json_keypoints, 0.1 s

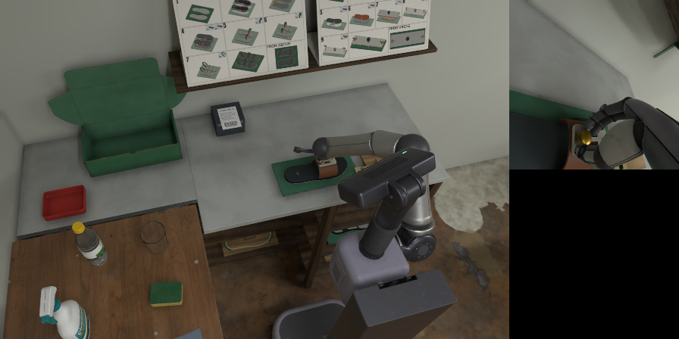R 491 -48 95, 0 -1 -100, 78 -63 0, 22, tips 12 22 104, 20 56 105, 5 56 105, -8 34 55. Base. Camera -339 448 1274, 57 -17 -80, -26 -97 2
{"arm": {"points": [491.0, -47.6, 214.9, 475.1, -35.2, 94.8, 507.4, -61.3, 95.0], "thumb": [12.2, 22.2, 104.2], "index": [19.9, 56.4, 105.2], "middle": [5.0, 56.4, 104.9], "ring": [-8.3, 33.6, 54.6]}, "base": [0.0, 0.0, 0.000]}

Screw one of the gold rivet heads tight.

{"arm": {"points": [490.0, -47.1, 215.5, 469.8, -45.8, 95.4, 511.2, -49.1, 95.6], "thumb": [12.3, 22.0, 104.2], "index": [19.9, 56.0, 105.2], "middle": [5.0, 56.1, 104.9], "ring": [-8.3, 33.6, 55.1]}, "base": [-0.1, -0.1, 0.000]}
